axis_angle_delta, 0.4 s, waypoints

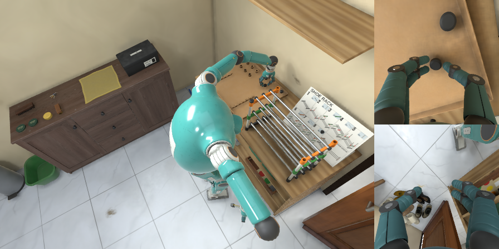R 124 -393 636, -1 2 -100, 34 94 2, 59, tips 0 -39 145, 12 37 146, -12 37 146. L 542 482 751, -4 1 -100, 97 -23 -4, 26, tips 0 21 145, 12 -22 146, -12 -22 146. Base. Camera -58 -638 2115, -4 55 -84, 98 -14 -14

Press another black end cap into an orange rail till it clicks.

right position: 0.0 0.0 0.0; rotation: 0.51 -0.04 0.86 0.1; gripper: 6.0; thumb: 0.0 0.0 0.0; index: 0.0 0.0 0.0; middle: 0.0 0.0 0.0
left position: 0.0 -0.1 -0.4; rotation: 0.04 -1.00 0.00 0.1; gripper: 2.3; thumb: 0.0 0.0 0.1; index: 0.0 0.4 0.0; middle: 0.0 0.3 0.0
base: 0.0 0.0 0.0
